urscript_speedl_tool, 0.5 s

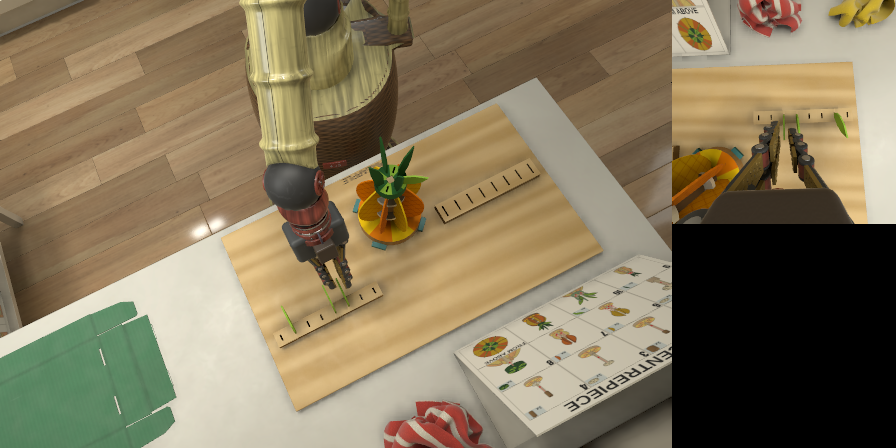R -77 912 223, 13 96 -26, -89 0 -45, 13. Camera 1028, -8 94 34, 100 8 0

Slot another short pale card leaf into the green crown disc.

speedl(in_tool([-0.025, 0.000, 0.077, 0.00, 0.00, 0.00]), a=5)
rq_move(230)
